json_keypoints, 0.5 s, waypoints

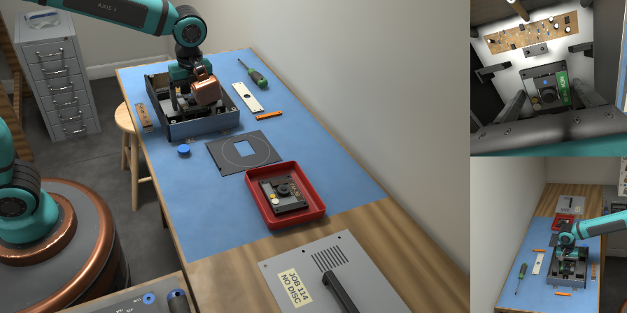R 584 -124 17, 1 0 -100, 99 -16 1, 94. Camera 195 -957 633, 40 62 -67, 85 -52 3
{"arm": {"points": [583.2, -123.6, 137.3, 527.9, -114.9, 16.8, 640.5, -133.2, 17.8]}}

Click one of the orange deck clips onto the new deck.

{"arm": {"points": [589.0, -115.4, 197.3, 533.2, -105.8, 77.0, 645.7, -125.2, 77.5]}}
